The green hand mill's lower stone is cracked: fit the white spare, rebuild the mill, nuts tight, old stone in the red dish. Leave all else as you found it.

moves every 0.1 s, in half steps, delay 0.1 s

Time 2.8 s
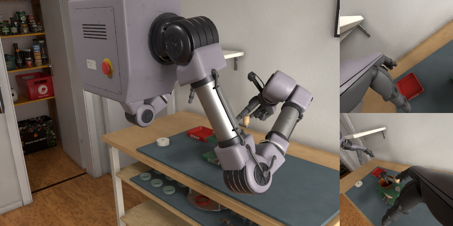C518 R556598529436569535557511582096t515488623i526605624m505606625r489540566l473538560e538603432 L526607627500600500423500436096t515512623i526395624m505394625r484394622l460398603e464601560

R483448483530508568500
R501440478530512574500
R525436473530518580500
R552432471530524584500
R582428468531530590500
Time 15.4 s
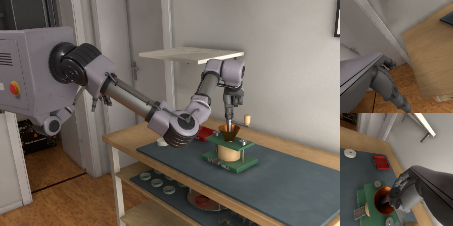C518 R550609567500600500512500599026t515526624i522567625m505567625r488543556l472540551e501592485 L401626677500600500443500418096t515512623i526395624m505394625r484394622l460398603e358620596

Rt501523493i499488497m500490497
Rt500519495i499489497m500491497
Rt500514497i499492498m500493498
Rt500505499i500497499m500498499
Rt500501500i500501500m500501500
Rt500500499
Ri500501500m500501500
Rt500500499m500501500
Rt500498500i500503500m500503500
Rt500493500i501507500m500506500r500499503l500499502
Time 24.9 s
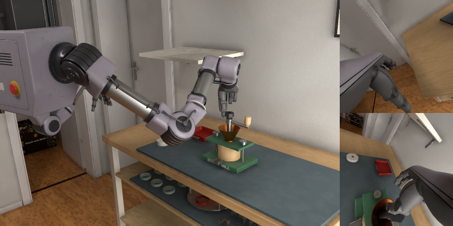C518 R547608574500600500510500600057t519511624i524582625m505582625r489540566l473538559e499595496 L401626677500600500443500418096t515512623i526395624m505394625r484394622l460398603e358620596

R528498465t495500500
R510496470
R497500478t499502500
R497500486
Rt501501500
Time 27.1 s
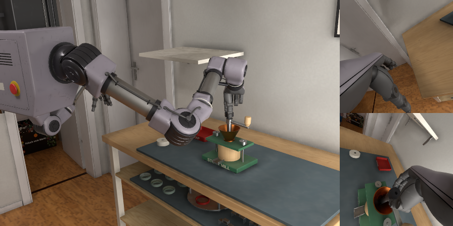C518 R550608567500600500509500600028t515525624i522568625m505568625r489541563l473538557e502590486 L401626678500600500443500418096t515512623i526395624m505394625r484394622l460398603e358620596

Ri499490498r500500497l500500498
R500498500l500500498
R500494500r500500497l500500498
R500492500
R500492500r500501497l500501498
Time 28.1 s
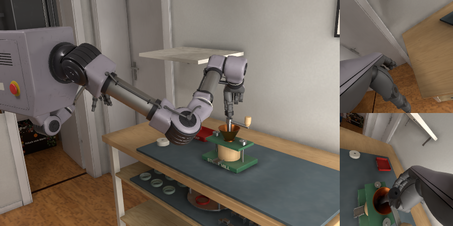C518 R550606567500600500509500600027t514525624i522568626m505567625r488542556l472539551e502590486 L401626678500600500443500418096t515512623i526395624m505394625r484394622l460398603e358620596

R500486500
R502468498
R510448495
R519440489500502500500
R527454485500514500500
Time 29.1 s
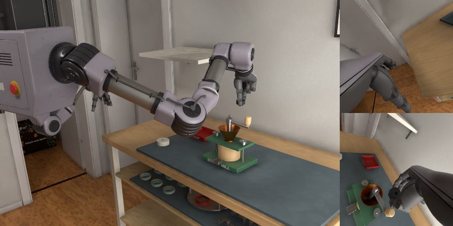C518 R563594559499600500538500593027t514525624i522568626m505567625r488542556l472540551e506582483 L401626678500600500443500418096t515512623i526395624m505394625r484394622l460398603e358620596

R554510459500538500500
R553516453500540500500
R544522454500538500500
R538530454500536500500
R531538452500538500500
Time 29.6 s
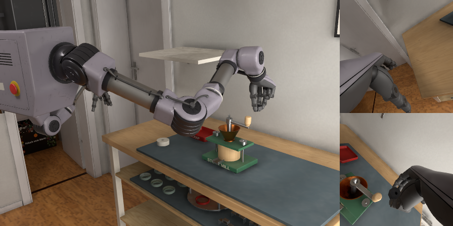C518 R576598548498600501567501575027t514525624i522568626m505567625r488542556l472540551e506579476 L401626678500600500443500418096t515512623i526395624m505394625r484394622l460398603e358620596

R525546447500538500500
R521556443500538500500t503516496r500501500l500501500
R519564439500538500500
R519566437500538500500
R519566437500538500500
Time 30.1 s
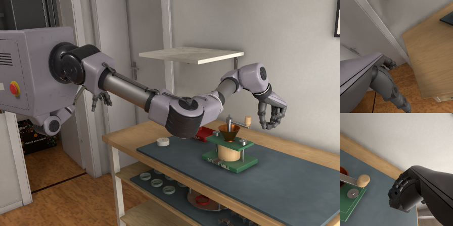C518 R582613533498600501588501548027t515525624i522568626m505567625r488543555l472540551e502575463 L401626677500600500443500418096t515512623i526395624m505394625r484394622l460398603e358620596

R519566437500540500500
R517564439498538500500
R517566439498538500500
R517566439500538500500
R515560447500536500500
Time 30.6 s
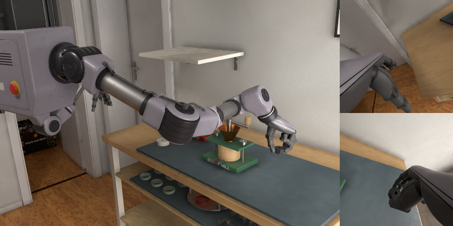C518 R587630517498600502599501515027t515525624i522568626m505567625r488543555l472540551e499579460 L401626678500600500443500418096t515512623i526395624m505394625r484394622l460398603e358620596

R512558459500532500500
R507570474
R505586484500506500500
R500584492
R500570498
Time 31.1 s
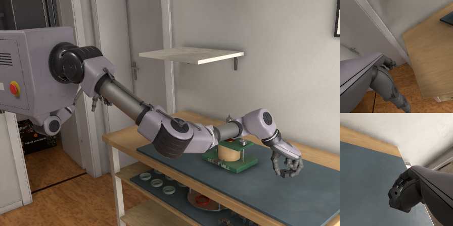C518 R589649510498600503600502501027t515525624i522568626m505567625r488543555l472540551e494593468 L401626678500600500443500418096t515512623i526395624m505394625r484394622l460398603e358620596

R500546500498500498500
R500528502
R500514500
hold
hold
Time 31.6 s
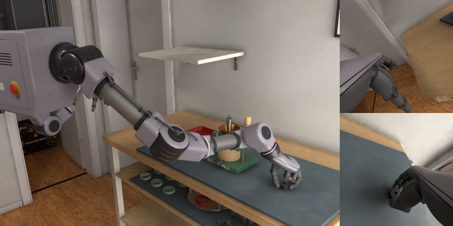C518 R589656510499600502600501501027t515525624i522568626m505567625r488543555l472540551e492597472 L401626678500600500443500418096t515512623i526395624m505394625r484394622l460398603e358620596

hold
R500502500t501512497i500493498m500495498
Rt500504499i500498499m500498499
Rt500499500i500501500m500501500
hold
Ri500501500m500501500
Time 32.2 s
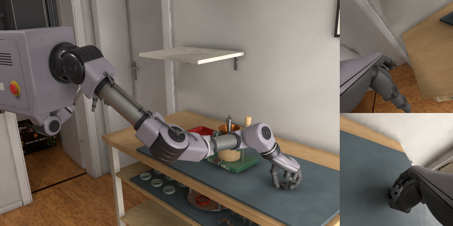C518 R589656510499600502600501501031t515523624i522569626m505568625r488543555l472540551e492597472 L401626678500600500443500418096t515512623i526395624m505394625r484394622l460398603e358620596

Rt500499500i500501500m500501500
Rt500497500i500503500m500503500
Rt500493500i501508500m500508500r500499503l500499502
Rt500492500i501509500m500509500r500497506l501498505
Rt500495500i501506500r500497506l501497506
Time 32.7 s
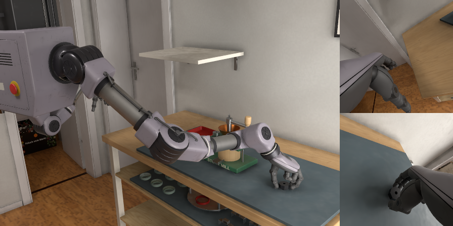C518 R589656510499600502600501501040t515519624i523574626m505573625r488543557l472540552e492597472 L401626678500600500443500418096t515512623i526395624m505394625r484394622l460398603e358620596

Rr500498506l500498505
Rr500500505l500499504
R500498500
R500486500r500500502
R500470500
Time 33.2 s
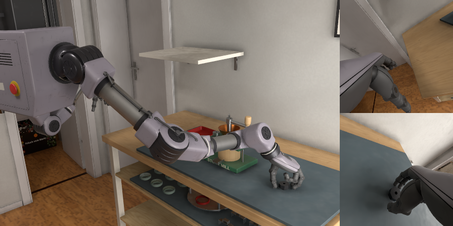C518 R589655510499600502600501500048t515515624i523578626m505578625r489540566l473537559e492597471 L401626678500600500443500418096t515512623i526395624m505394625r484394622l460398603e358620596

R502442500
R500418504
R497404520500494500500
R492410536500488500500
R487414553500482500500
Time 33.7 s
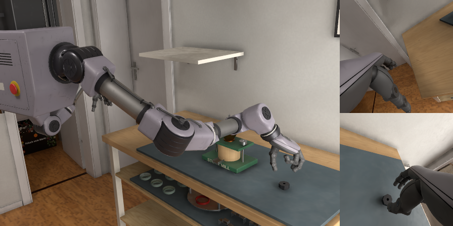C518 R588636514499600502600501504048t515515624i523578626m505578625r489540566l473537559e497585463 L401626677500600500443500418096t515512623i526395624m505394625r484394622l460398603e358620596

R485418563500478500500
R484418569500476502500
R484418571500476502500
R484418571500476500500
R484420571500476500500
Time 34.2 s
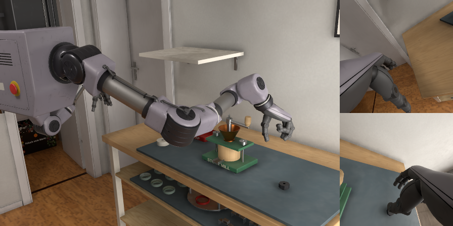C518 R584614531499600501597501524048t515515624i523578626m505578625r489540566l473537559e501583469 L401626678500600500443500418096t515512623i526395624m505394625r484394622l460398603e358620596

R480422571500474500500
R474426571500474500500
R460438570500472500500
R442450571500468498500
R427472564500468500500
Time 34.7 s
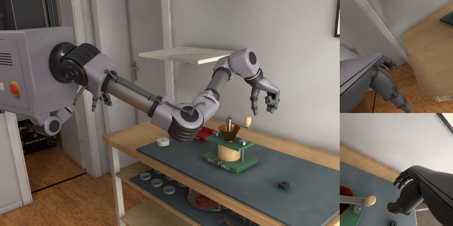C518 R575597549500600501588500548048t515515624i523578626m505578625r489540566l473537559e504586483 L401626678500600500443500418096t515512623i526395624m505394625r484394622l460398603e358620596

R417488560498468500500
R423504550500470500500
R436514539500474500500
R459530522500484502500
R477540513
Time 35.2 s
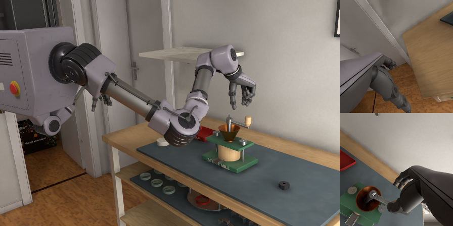C518 R558597560501600500575500566048t515515624i523578626m505578625r489540566l473537559e501591486 L401626678500600500443500418096t515512623i526395624m505394625r484394622l460398603e358620596

R492538506
R498524502
R500512500
R500506500
hold
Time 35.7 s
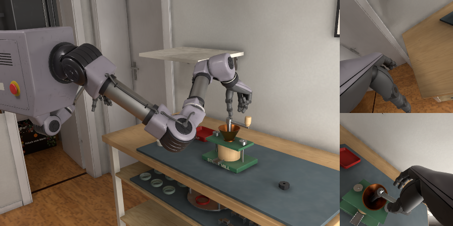C518 R556604561500600500574500567048t515515624i523578626m505578625r489540566l473537559e498595485 L401626678500600500443500418096t515512623i526395624m505394625r484394622l460398603e358620596

hold
hold
R502514500500496500500t500504500i500496500m500497500
R502528500500492500500t500505500i499495500m500495500
R500542500500492500500i500495500
R500546500t500501500i500499500m500499500
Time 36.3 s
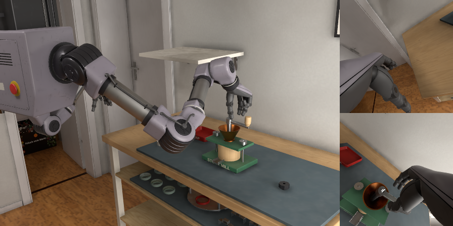C518 R556609561500600500571500570040t515519624i523574626m505574625r489540566l473537559e497596484 L401626678500600500443500418096t515512623i526395624m505394625r484394622l460398603e358620596

R500538502500498500500t501507499i500496499m500497499r500500499l500500499
R500524502t500502500i500499500m500499500r500500501l500500501
R502510500t500504500i500497500m500497500r500500499l500501500
R502506500t500498501i500501501m500500501r500500501l500500501
R500502500i500501500
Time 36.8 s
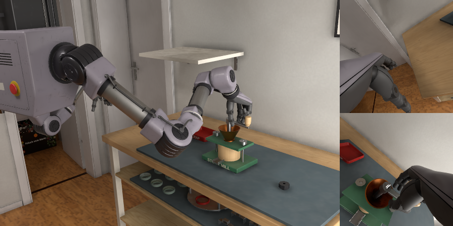C518 R557615562500600500571500571034t515523624i523571626m505572625r489540566l473538559e495599484 L401626678500600500443500418096t515512623i526395624m505394625r484394622l460398603e358620596

Rm500501500
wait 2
Rt500503500i500498500m500498500
Rt500506500i499494500m500494500
Rt500510500i499491500m500491500
Rt500511500i499490500m500490500
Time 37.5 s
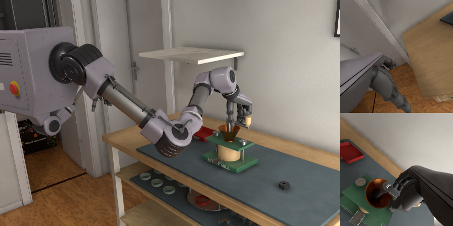C518 R557615562500600500571500571032t515524625i523570625m505570625r489540566l473537560e495599484 L401626678500600500443500418096t515512623i526395624m505394625r484394622l460398603e358620596

Rt500503500i500497500m500495500
Rt500507498i500496499m500497499r500500499l500500499
Rt501513496i499493498m500494498r500500497l500500497
Rt502522493i499489497m500490496
R500500500t502520493i499490497m500489496r500500497l500500497
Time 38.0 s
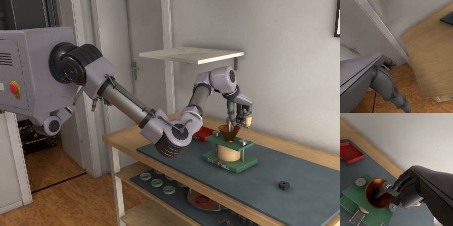C518 R557615562500600500571500571012t515534624i522561625m505561625r489540565l473537558e495599484 L401626678500600500443500418096t515512623i526395624m505394625r484394622l460398603e358620596

Ri499490497r500500497l500500498
R500496500t502520493r500500497l500500498
R500486500r500500497l500500498
R502470500r500500497l500500498
R502444500
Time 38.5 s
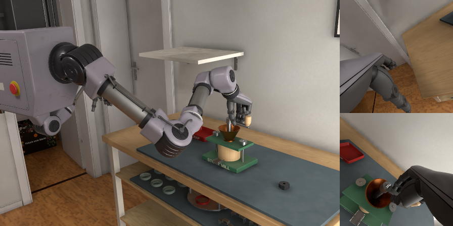C518 R556614561500600500571500571011t515535624i522560625m505561625r489540561l473537555e495598484 L401626678500600500443500418096t515512623i526395624m505394625r484394622l460398603e358620596

R502426500t503520492m500490495r500501497l500501498
R510434497
R521458489500498500500
R535502482500496498500r500501499l500501499
R547540476498496498500
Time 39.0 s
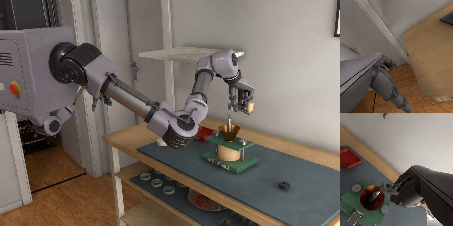C518 R559600560500600500570500571011t515535624i522560625m505561625r488541557l473538552e501590483 L401626678500600500443500418096t515512623i526395624m505394625r484394622l460398603e358620596

R556568473496496498500
R560578471498496498500t502519493i499489496r500501499l500501499
R562580469498496496500
R562582469498494496500
R564582471498494496500
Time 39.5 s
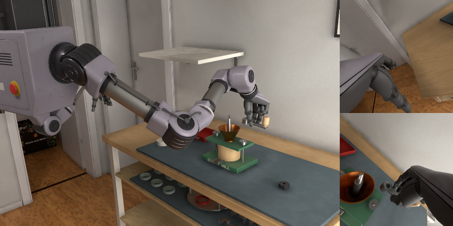C518 R575618553502600498567501574011t515535624i522560625m505561625r488543555l472540551e500592484 L401626677500600500443500418096t515512623i526395624m505394625r484394622l460398603e358620596

R562580471496496496500
R558582473496496496500
R551586475498496496500
R535594484
R516594493
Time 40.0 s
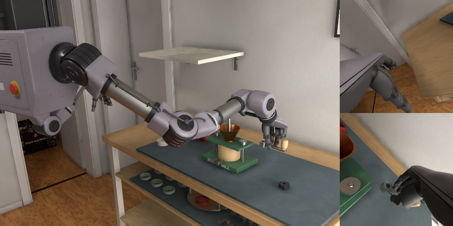C518 R589639546504600496564500577011t515535624i522560625m505561625r488543555l472540551e500594495 L401626678500600500443500418096t515512623i526395624m505394625r484394622l460398603e358620596

R504582500498500498500
R500564502
R502538502
R502522500
R500510500
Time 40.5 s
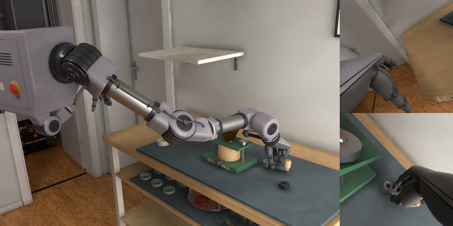C518 R591656545504600496564501577011t515535624i522560625m505561625r488543555l472540551e499596502 L401626678500600500443500418096t515512623i526395624m505394625r484394622l460398603e358620596

R500506500
hold
hold
Rt502515495i499493498m500493497
R498504500t501505498i500498499m500497499
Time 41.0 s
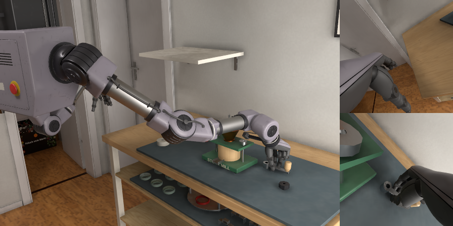C518 R591657546505600496564500577011t515534624i522560625m505560625r488543555l472540551e499596502 L401626678500600500443500418096t515512623i526395624m505394625r484394622l460398603e358620596

Rt500499500i500501500m500501500
hold
Ri500501500m500501500
R498502500t500499500i500501500m500501500
Rt500497500i500504500m500503500
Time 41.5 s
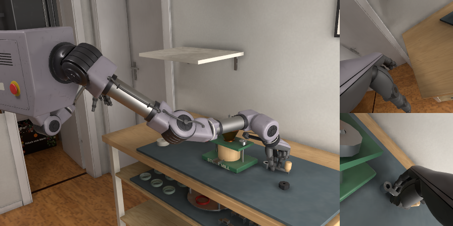C518 R591657546505600496564500577014t515533624i522561625m505562625r488543555l472540551e499596502 L401626678500600500443500418096t515512623i526395624m505394625r484394622l460398603e358620596

R498500500t500492500i501508500m500507499r500499503l500499502
R498490500t500487500i501513500m500509500r500499505l500499504
R500476500t500486500i501514500r500499505l500499505
R500446500t500494500i501506500r500499506l500499505
R494422502t500500501i500500501r500499505l500499504
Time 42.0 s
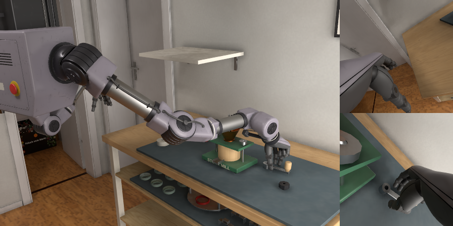C518 R590653546505600496564500577039t515519624i523575625m505571625r488541560l473539555e499596500 L401626678500600500443500418096t515512623i526395624m505394625r484394622l460398603e358620596

R480410509500498500500t500503500i500497501r500499505l500499503
R461414522502494502500
R442420533504492504500l500500501
R432428538502492504500i500499500
R430436540502492504500
